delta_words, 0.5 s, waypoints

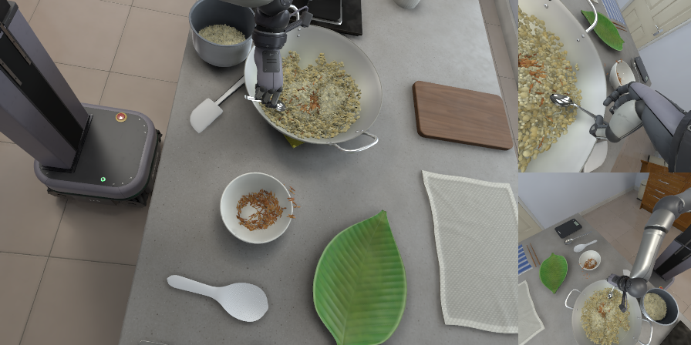R 101 571 407, -9 99 6, 18 8 -98, 12, tips 14 22 91, 14 57 92, 5 37 62, -8 34 55. Camera 682, 14 92 36, 99 -15 0

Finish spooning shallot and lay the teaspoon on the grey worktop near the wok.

R left 14 up 14 near 2 tipaway 17 cw 30 tipright 11 open 1t500500500i500500500m500500500r500500500
